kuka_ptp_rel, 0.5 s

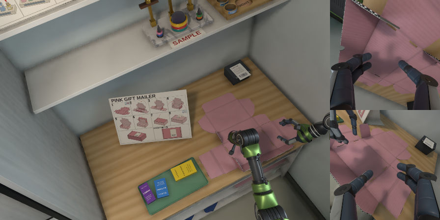R joints 8 11 111 52 -108 33, 614 -144 132, 73 39 -56, 64 -68 35, 53, tips 0 -35 146, 12 35 147, -12 34 147. L joints -14 28 90 -12 -85 -136, 655 59 84, -2 -28 -96, 89 44 -14, 59, tips 0 39 145, 12 -38 146, -12 -38 146. Torso joints 537. Base. Camera 181 512 1411, 55 -13 -83, -42 -90 -14

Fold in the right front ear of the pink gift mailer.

R: PTP_REL {A1 0.79, A2 -10.31, A3 4.93, A4 -23.52, A5 3.36, A6 -48.79}
R: GRIP(49.4)
R: SET_thumb({thumb_x 0.0, thumb_y -1.8, thumb_z 0.5})
L: PTP_REL {A1 -4.17, A2 1.33, A3 -11.11, A4 -5.76, A5 10.54, A6 -8.28}
L: GRIP(59.9)
